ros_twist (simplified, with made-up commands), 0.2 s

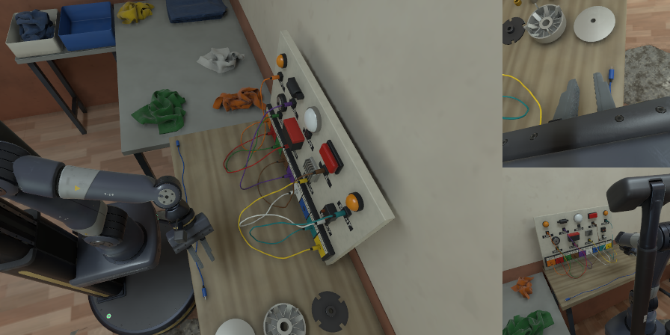R 349 -203 140, 23 -66 -71, -95 -32 -1, 23. Base. Camera 394 -395 925, 17 49 -86, 96 -27 4

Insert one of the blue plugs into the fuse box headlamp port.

twist: {linear: {x: -0.061, y: -0.114, z: -0.088}, angular: {x: 0.01, y: -0.01, z: -0.70}}
gripper: {position: 0.023}
cmd_vel: {linear: {x: 0.000, y: 0.000}, angular: {z: 0.00}}
